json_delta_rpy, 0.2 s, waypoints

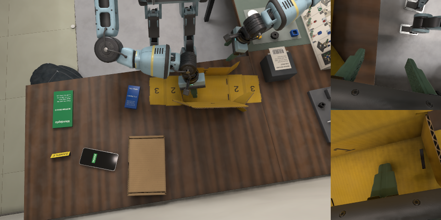R 477 62 17, 32 22 -92, -4 -97 -25, 0. L 275 243 40, -2 -24 -97, -100 5 1, 72. Base. Camera 810 -111 1008, -26 3 -96, 8 100 1

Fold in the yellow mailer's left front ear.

{"right": {"position": {"x": -0.9, "y": 0.1, "z": -12.0}, "rotation": {"roll": -0.2, "pitch": 0.3, "yaw": 0.0}}, "left": {"position": {"x": 2.1, "y": 0.9, "z": 0.9}, "rotation": {"roll": 0.1, "pitch": 0.3, "yaw": 0.0}}, "base": {"forward": -0.2, "left": -0.3, "turn_left": 0.0}}
